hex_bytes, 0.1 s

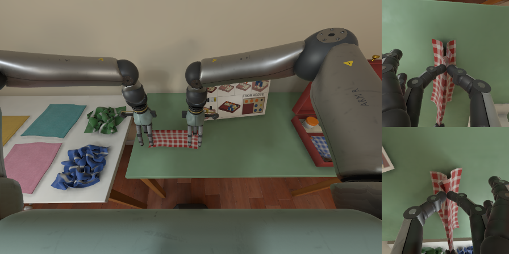R 19 553 377, -1 100 1, -2 1 -100, 0, tips 0 -7 146, 23 78 145, 0 10 148, -23 77 145. L -201 554 378, 0 100 -1, 0 1 100, 0, tips 0 12 145, 23 -77 145, 0 -6 147, -23 -78 145. Base. Head 0 54. Camera 669, 0 81 58, 100 0 0

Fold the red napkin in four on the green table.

8627E87D1800800800FFF8008008008008008008008008008008008007A08167D8800800800FFF800800800800800800800800800800800800800800800800800
